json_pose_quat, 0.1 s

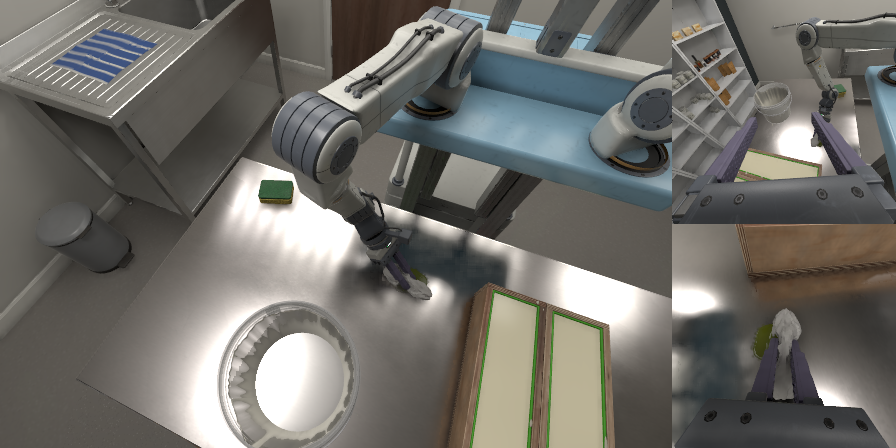R 539 -90 920, 19 67 -71, 96 -27 0, 16. L 565 158 1383, 34 -83 -43, -94 -33 -12, 80. Camera 852 -154 1649, -47 -19 -86, -38 93 0
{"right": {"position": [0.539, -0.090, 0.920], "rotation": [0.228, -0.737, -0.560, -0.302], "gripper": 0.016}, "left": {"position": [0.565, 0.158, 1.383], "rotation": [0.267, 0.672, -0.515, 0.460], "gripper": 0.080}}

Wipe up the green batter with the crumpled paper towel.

{"right": {"position": [0.537, -0.073, 0.929], "rotation": [0.229, -0.737, -0.560, -0.301], "gripper": 0.009}}
